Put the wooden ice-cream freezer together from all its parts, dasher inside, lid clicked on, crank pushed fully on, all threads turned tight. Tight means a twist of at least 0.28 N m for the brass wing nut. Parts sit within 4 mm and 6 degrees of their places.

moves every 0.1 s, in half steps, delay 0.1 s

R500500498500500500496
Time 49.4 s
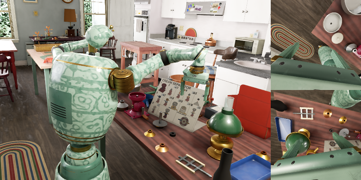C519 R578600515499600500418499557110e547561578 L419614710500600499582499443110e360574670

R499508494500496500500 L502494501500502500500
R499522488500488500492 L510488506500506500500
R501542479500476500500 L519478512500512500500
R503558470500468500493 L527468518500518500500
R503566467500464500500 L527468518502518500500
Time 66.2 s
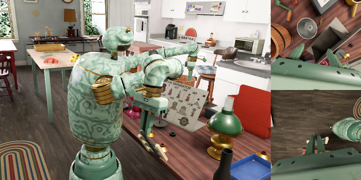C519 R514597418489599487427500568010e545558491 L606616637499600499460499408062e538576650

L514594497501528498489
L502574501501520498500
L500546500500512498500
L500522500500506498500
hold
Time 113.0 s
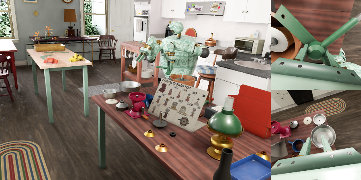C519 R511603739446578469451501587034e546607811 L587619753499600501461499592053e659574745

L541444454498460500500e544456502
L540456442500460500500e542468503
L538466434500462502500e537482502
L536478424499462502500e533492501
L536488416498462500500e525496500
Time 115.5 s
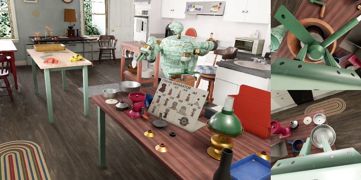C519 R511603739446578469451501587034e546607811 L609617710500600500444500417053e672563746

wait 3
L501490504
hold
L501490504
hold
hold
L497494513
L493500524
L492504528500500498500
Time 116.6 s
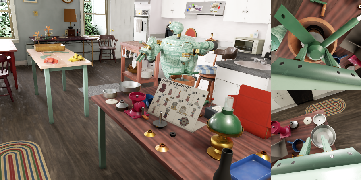C519 R511603739446578469451501587034e546607811 L608618712500600500444500417053e672562746

L493506524
L495508515
L499510506500500500500
L500514502
L500516502
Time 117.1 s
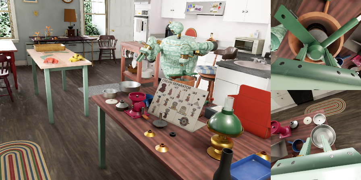C519 R511603739446578469451501587034e546607811 L607622715500600501444501417053e672564746

L501516504
L501514504
L500506502
hold
hold
hold
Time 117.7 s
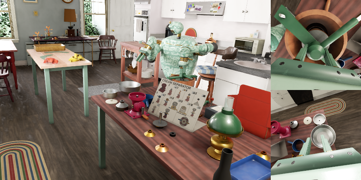C519 R511603739446578469451501587034e546607811 L607627715500600501444501417053e672566745

hold
L500500502500500500524
hold
hold
hold
L500494502
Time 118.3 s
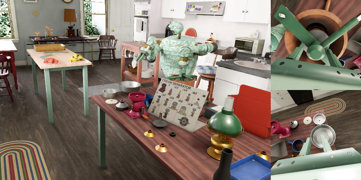C519 R511603739446578469451501587034e546607811 L607627715500600501444501417077e672566745

L500484502
L500466502
L502446501
L499436494500498500494
L490440482500494500500
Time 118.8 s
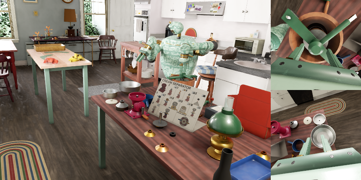C519 R511603739446578469451501587034e546607811 L607616715500600501445501417071e672561746

L486454476498492500500
L487474480498494500500
L493486487
L499494494500498500500
L500498500500498500497
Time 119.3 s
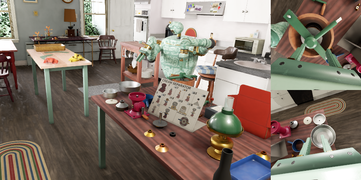C519 R511603739446578469451501587034e546607811 L604610710500600501449501414071e666559747

hold
hold
L500498500
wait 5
L502500500
hold
L500498500
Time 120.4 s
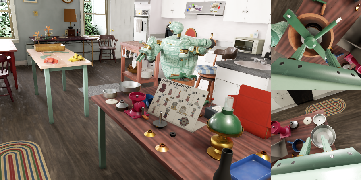C519 R511603739446578469451501587034e546607811 L604610710500600501449501414068e666559747

hold
hold
B500501499
B502507493
B504517481
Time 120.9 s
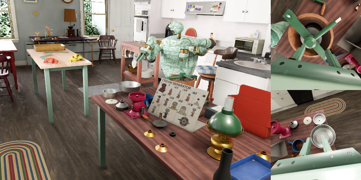C519 R511603740445578469452501588034e546607811 L603610709500600500448500414068e665559746

B508529467
B511540455
B514550444
B516556437
B518560432
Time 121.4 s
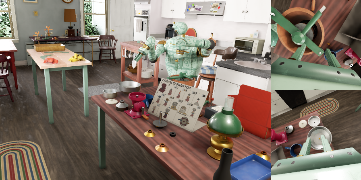C519 R505603746441578479468501595034e552607809 L590610699500600500434500425068e658559725

B518561431
B518560432
B516556436
B514549444
B512542453
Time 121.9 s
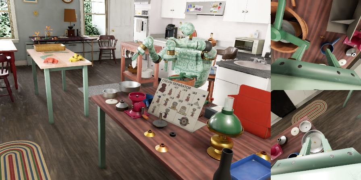C519 R498603755437578494492501600034e560607805 L570610689500600501418501443068e642559698

B509531465
B505520478
B502508491
hold
hold
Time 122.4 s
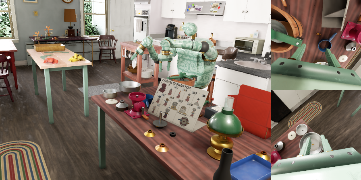C519 R496603758437578499499501600034e561607804 L563610687500600500414501449068e635559691

hold
hold
hold
hold
L498510499
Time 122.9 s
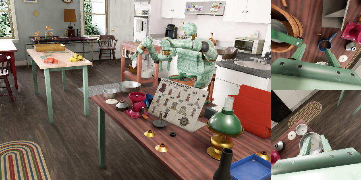C519 R496603758437578499499501600034e561607804 L563610687500600500414500449068e636559691

L492526494
L485550489500498500500
L480572486
L483586488
L488592491500498500500
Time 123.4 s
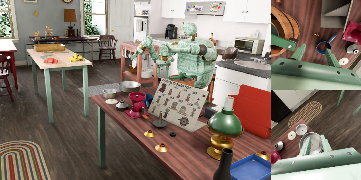C519 R496603758437578499499501600034e561607804 L560625684501600501414501448068e631568690

L492594494
L498594499499498502500
L500596500499498502500
L500596500
L498590500500498500500
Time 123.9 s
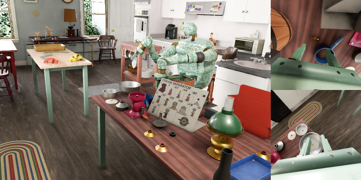C519 R496603758437578499499501600034e561607804 L559652684500600500415500447068e629582690

L500582500
L500560500499498502500
L502538500
L502516501
hold
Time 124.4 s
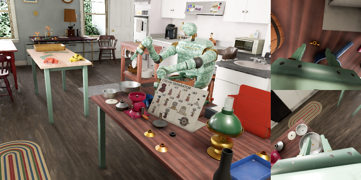C519 R496603758437578499499501600034e561607804 L559666684500600500416500446068e628590691

hold
L500498500
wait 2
L504512501
L508528500502500500496
L508542500
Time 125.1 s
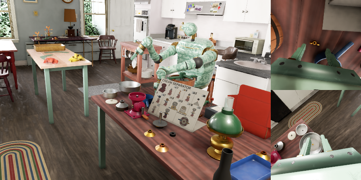C519 R496603758437578499499501600034e561607804 L559668684500600500416500446068e628592691

L506546501502500500490
L504542501
L502530501
L500516502
hold
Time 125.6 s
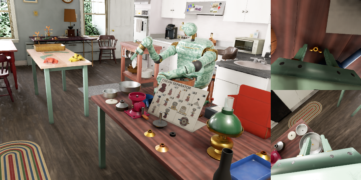C519 R496603758437578499499501600034e561607804 L560679684500600502416501446058e627598693

hold
hold
L502498500500500500460
L502498500500500500460
L500498502500500500460
L500498502498500500490
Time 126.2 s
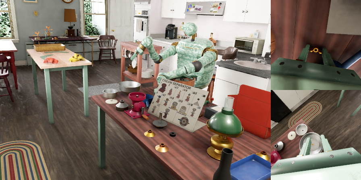C519 R496603758437578499499501600034e561607804 L560679684500600501416501446040e627598693

L500490500498500500490e498488499
L502478500500500500490e499480496
L502454501500506500500
L502426501500516500500
L500406500500524500500
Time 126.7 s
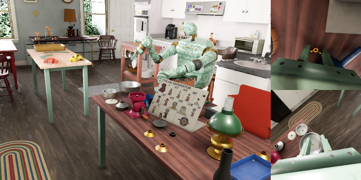C519 R496603758437578499499501600034e562607804 L560672684500600501414500448040e629591691

L502398501500528498500
L502396501500528498500
L503394503501530498500
L510396508502530500500
L518400516500532500500
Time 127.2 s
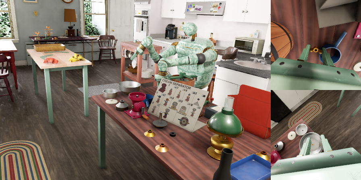C519 R496603758437578499499501600034e562607804 L560644684500600501404501473040e633578688

L531406528500534500500
L542416542500536498500
L552432549500534498500
L560448556500530498500
L555466551502524500500
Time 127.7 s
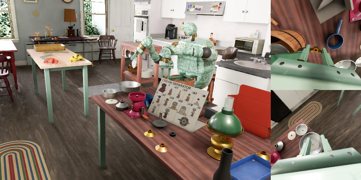C519 R496603758437578499499501600034e562607804 L570622693500600499400500504040e644566684

L540480538502516500500
L524490523501510498500
hold
L503498503
hold
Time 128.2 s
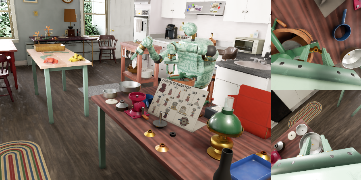C519 R496603758437578499499501600034e562607804 L578618700500600500401500515040e648564682

hold
hold
L500510510
L500518518
L500520518502500500500
L501518512
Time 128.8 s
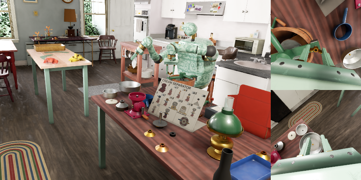C519 R496603758437578499499501600034e562607804 L578621703501600500401500515040e647566682

L501518504
L502516501
L502514501
L500516502500508500500
L500506500500546500500
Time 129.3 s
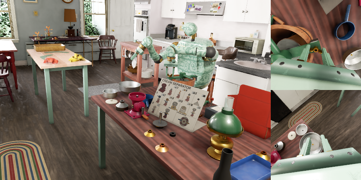C519 R496603758437578499499501600034e562607804 L578625704501600501401500516040e647568682

L500506502500578500500
L500506502500560500500
L500506502500524500500
hold
hold
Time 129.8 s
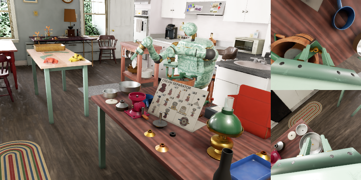C519 R497603758437578499499501600034e562607804 L578625704500600501415500553040e647571681

hold
L500502502500502498514
L503498505
L511496520500500500500
L516492535
L501492539
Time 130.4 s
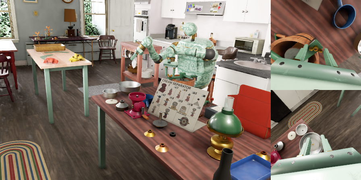C519 R496603758437578499499501600034e561607804 L579625706501600501415500553054e647570682

L481494533
L483498508
L497500480
L498498466
L490498467
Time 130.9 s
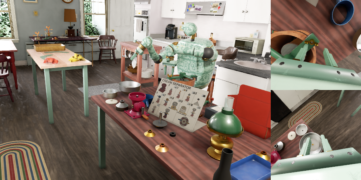C519 R496603758437578499499501600034e562607804 L577624708501600501415500553054e644569683

L481500470
L477500470
L473500480
L468498495
L465498510
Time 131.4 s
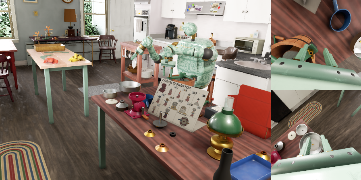C519 R497603758437578499499501600034e562607804 L571624701501600501415500553054e640571685

L468498520
L478498528
L487500534
L502500536
L514498536
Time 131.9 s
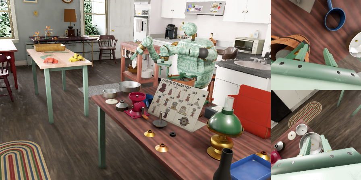C519 R496603758437578499499501600034e562607804 L565625707501600501415500553054e634570688

L522498534
L524498531
L529500520
L534500506
L537500493
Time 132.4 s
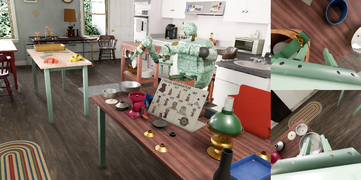C519 R496603758437578499499501600034e562607804 L571624715501600501415500553053e638568686

L533498484
L525498476
L515498468
L502500465
L490500467
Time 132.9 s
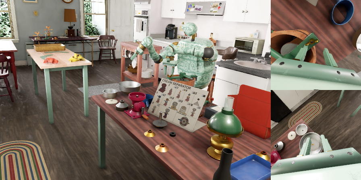C519 R496603758437578499499501600034e562607804 L577624709501600501415500553053e645569683

L491500479
hold
hold
hold
L491498490
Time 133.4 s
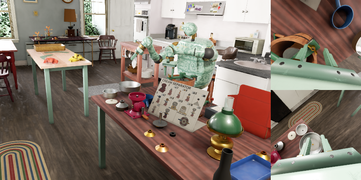C519 R496603758437578499499501600034e562607804 L576625705501600501415500553054e644569683

L481498478499500502500
L473498480
L470498493
L467498508
L469498515
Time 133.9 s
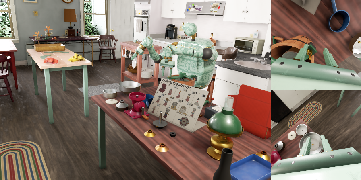C519 R497603758437578499499501600034e562607804 L570624702500600501415500553054e639570685

L475498524
L485500532
L498500535
L510500535
L518498533
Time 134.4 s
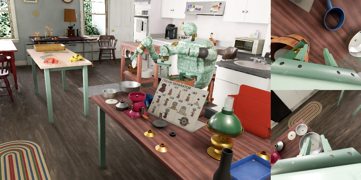C519 R496603758437578499499501600034e562607804 L565625709500600500415500553054e635569688

L524498531500500500500
L528500524
L534500513
L537500500
L534500488
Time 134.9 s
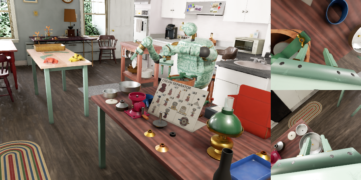C519 R496603758437578499499501600034e562607804 L572625714500600500415500553053e640568685

L530498477
L522498470
L507498468
L492500467
L484500467
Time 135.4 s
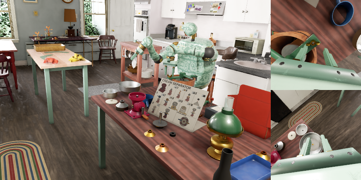C519 R497603758437578499499501600034e562607804 L577625708500600500415500553053e645569683

L481500470
L476498475
L470498486
L467498501
L466498514
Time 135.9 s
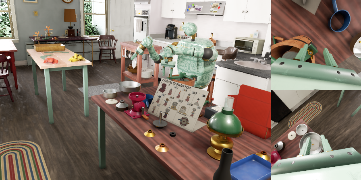C519 R497603758437578499499501600034e562607804 L571625701500600500415500553054e640570685

L470498523
L478498528
L493500532
L506500536
L516500533
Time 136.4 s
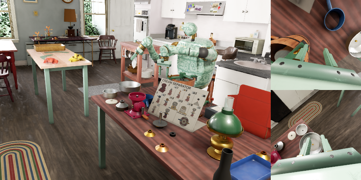C519 R496603758437578499499501600034e562607804 L565625708500600500415500553054e635569688

L520500534
L527498529
L531498518
L534500504
L535500492
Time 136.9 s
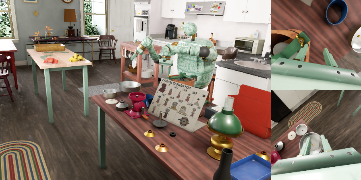C519 R496603758437578499499501600034e562607804 L571625715500600500415500553053e639568686

L533500482
L527500475
L513498468
L498498466
L488498466
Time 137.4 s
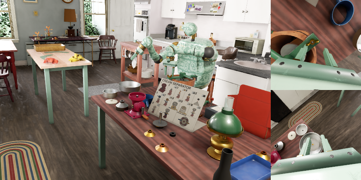C519 R497603758437578499499501600034e562607804 L577625709500600500415500553053e645569683

L483498469
L477498472
L477500481
L505502497
L533504511
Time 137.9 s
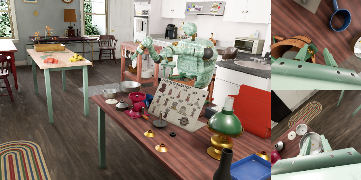C519 R496603758437578499499501600034e562607804 L573625702500600500415500553054e643570683

L534502513
L519500510
hold
hold
hold
